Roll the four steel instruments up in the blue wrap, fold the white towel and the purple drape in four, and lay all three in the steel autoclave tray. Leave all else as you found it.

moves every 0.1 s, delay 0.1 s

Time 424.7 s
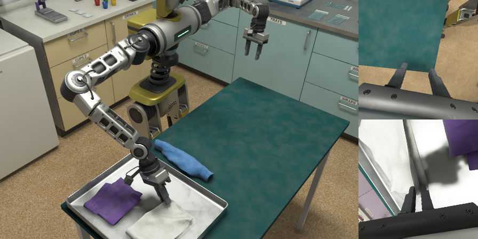C539 R492747443538587468443549566013e419657487 L589705629493599492431501573051e567658701

R500499502500500500510
R500499501500500500505
R499498500500500500505
R498497500
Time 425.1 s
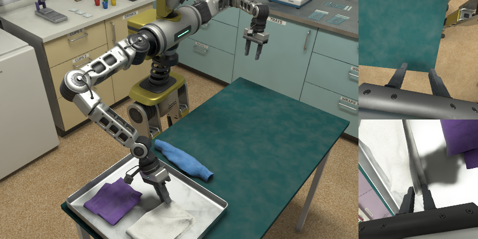C539 R492747444538587468443549566019e419657487 L589705629493599492431501573051e567658701

R498495502
R497493503
R496491504
R495488504
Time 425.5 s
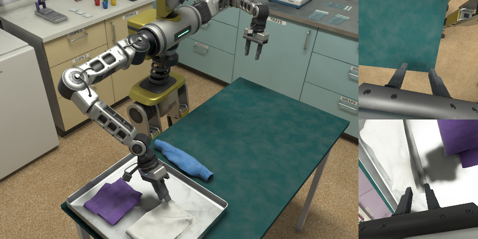C539 R490743445538587468443549566028e416655489 L589705629493599492431501573051e567658701

R494487505
R493486507
R491485508500500500504
R488485510503501504500
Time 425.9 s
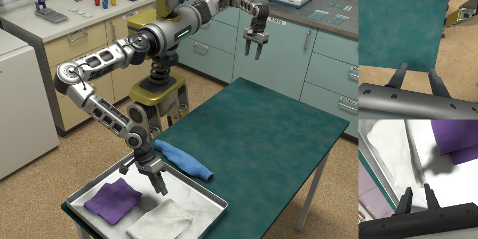C539 R487737448538587468443549566033e411651493 L589705629493599492431501573051e567658701

R486484514507500508500
R484482517508500510503e491497509
R483482518508500510505
R482482517508500509500
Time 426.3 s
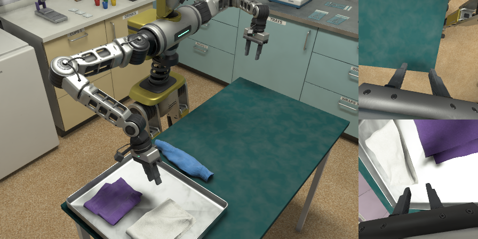C539 R480729455526594478438534571037e407649497 L589705629493599492431501573051e567658701

R482482517508500509503
R483481518508500510500
R484483517508500509500
R490490510505500505500
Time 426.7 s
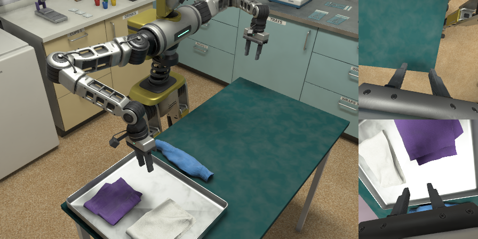C539 R473722462514598488435518574040e405647500 L589705629493599492431501573051e567658701

hold
R500500500
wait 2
R501500499
B500500499
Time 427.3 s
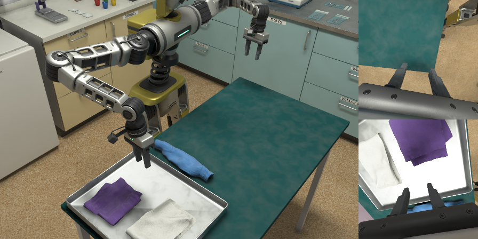C539 R472720464511599491435514574040e404647501 L589705629493599492431501573051e567658701

R501500500500499501500 L500500499 B500500497
R501500500 L501500498 B500500496
R503500499 L501500498 B499500496
R504500499 B499500495
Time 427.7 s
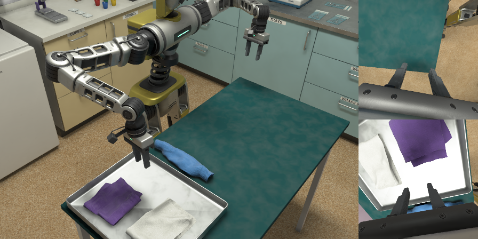C539 R471720464510599491435513574040e404647501 L590705628493599492432501573051e569657699

R504500500500499500500 L500500499 B500500494
R505500500 L500500498500501500500 B500500493
R507501499500499500500 L501500497 B499500492
R507500499500499500500 L500500498 B499500490
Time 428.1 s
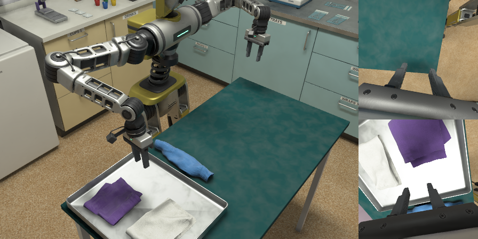C539 R470720464510599491435513575040e403648501 L590705625493599493434501575051e572657697

R508500499500498500500 L500500499 B499500490
R509500498 L500500498500501500500 B499500489
R510500498500498500500 B499500488
R511500499500498499500 L500500499 B499500487
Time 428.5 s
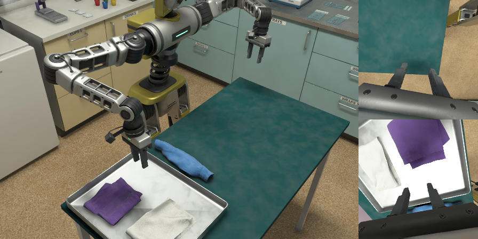C539 R469720464510599491436513576040e401649501 L591705621493599493437501578051e575656694

R512500499500497500500 L500500499 B499500487
R514500498500497500500 L500500499 B499500486
R514500498500497500500 L501500499 B499500485
R514500498500498500500 L501500498500501500500 B499500484
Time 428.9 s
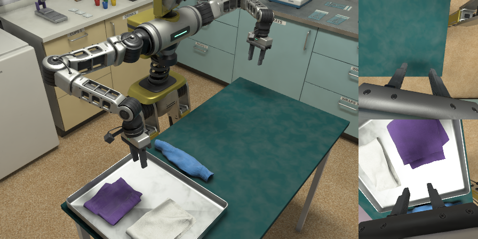C539 R468720464510599491436513576040e400651501 L591705616492599493441501581051e579656689

R515500498500497500500 B499500483
R516500498500497500500 L500500499 B498500483
R517500498500497500500 L500500499 B498500482
R518500498500497500500 L500500499 B498500481
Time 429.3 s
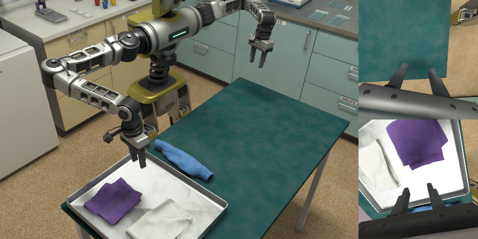C539 R468720464510599491437513576040e399654501 L591705610492599494446501584051e584656684

R518500498500496500500 B499500481
R519500497499496500500 L500500499 B499500481
R520500497499496500500 L500500499 B498500480
R520500498500496500500 L500500499500501500500 B498500479
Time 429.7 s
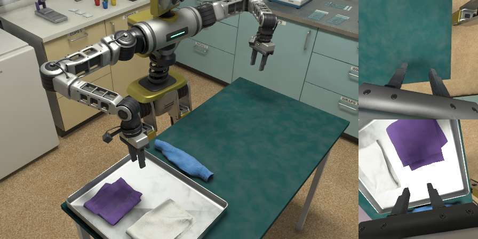C539 R467720464510599490437514576040e398657501 L591705603492599494451501587051e588655678

R520500498500496499500 L500500499 B498500478
R521500497500496499500 L500500498 B498500478
R521500497500496500500 B498500478
R522500497500496500500 B498500477
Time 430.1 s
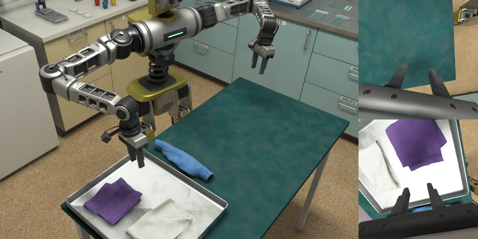C539 R466720464510599491437514577040e397660502 L590705595491599495458501591051e593655670

R523500497500496500500 B498500477
R523500497500495500500 L500500499 B498500477
R524500497500495500500 B499500476
R524500497500496500500e518503488 B499500476
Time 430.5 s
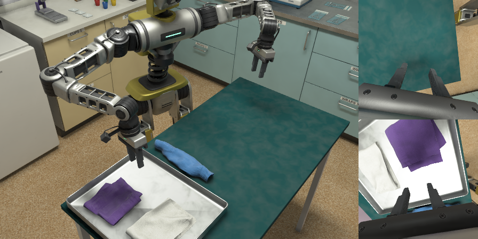C539 R466720464510599491437514577040e397663503 L589705588491599496465501594051e597655662

R524500497500496500500e519502488 B498500476
R524500497500495500500e520503488 B497500476
R524500497500495500500 L500500500 B498500475
R524500497500495500500 B498500475
